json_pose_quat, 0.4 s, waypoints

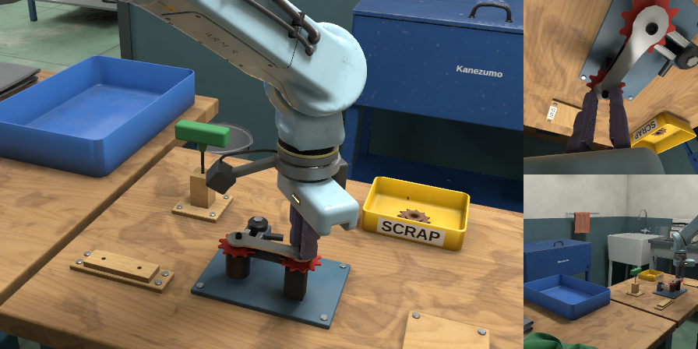R 527 -311 888, 0 0 -100, 74 68 0, 16. Camera -14 -439 1272, 83 27 -48, 33 -94 4
{"arm": {"position": [0.527, -0.311, 0.888], "rotation": [0.000, 0.402, 0.916, 0.000], "gripper": 0.016}}

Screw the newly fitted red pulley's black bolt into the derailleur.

{"arm": {"position": [0.521, -0.309, 0.887], "rotation": [0.000, -0.042, 0.999, 0.000]}}
